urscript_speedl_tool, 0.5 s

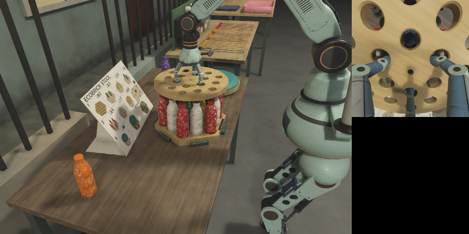R 47 484 1064, 0 100 0, -33 0 -94, 87, tips 0 -53 146, 45 26 146, -43 25 147. Base. Camera 724, -2 54 84, 100 4 0

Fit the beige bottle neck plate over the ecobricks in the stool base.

speedl(in_tool([0.002, 0.004, 0.024, 0.00, 0.00, 0.00]), a=5)
rq_move(127)
set_thumb([0.000, 0.000, 0.000])
set_index([0.000, 0.000, 0.000])
set_middle([0.000, 0.000, 0.000])
set_base([0.000, 0.000, 0.000])
